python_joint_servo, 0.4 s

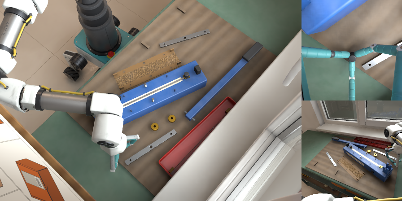R joints 100 75 -97 104 90 -88 29, 541 -488 2, -4 0 -100, 100 -1 -4, 13, tips 0 -11 166, 12 7 167, -12 7 167. Torso joints 238. Base. Camera 818 -594 1136, -24 27 -93, 82 57 -5
arm.servo_j([1.753, 1.313, -1.686, 1.814, 1.575, -1.531, 0.509])
arm.gripper.move(0.013)
arm.move_thumb(0.000, -0.011, 0.166)
arm.move_index(0.012, 0.007, 0.167)
arm.move_middle(-0.012, 0.007, 0.167)
torso.move(0.238)
base.move(0.000, 0.000, 0.000)

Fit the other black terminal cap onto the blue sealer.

arm.servo_j([1.764, 1.313, -1.675, 1.813, 1.584, -1.553, 0.508])
arm.gripper.move(0.000)
arm.move_thumb(0.000, -0.006, 0.163)
arm.move_index(0.003, 0.002, 0.162)
arm.move_middle(-0.004, 0.002, 0.162)
